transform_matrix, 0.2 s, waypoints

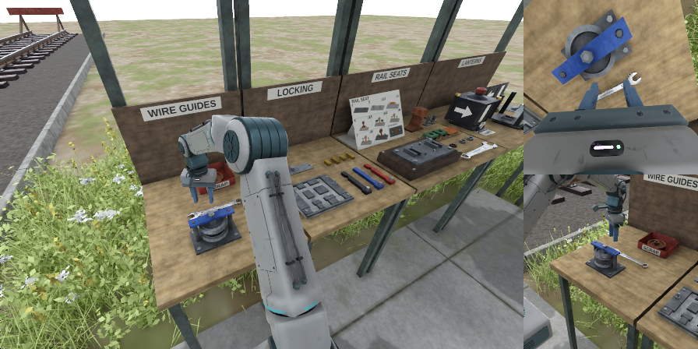R 635 6 936, -3 2 -100, 49 87 0, 45. Base. Camera 0 109 1504, 70 -38 -60, -48 -88 0
matrix: -0.872 0.488 -0.030 0.635 0.488 0.873 0.016 0.006 0.034 -0.001 -0.999 0.936; gripper: 0.045
base: 0.000 0.000 0.000

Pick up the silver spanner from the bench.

matrix: -0.978 0.123 -0.166 0.645 0.123 0.992 0.011 0.007 0.166 -0.009 -0.986 0.924
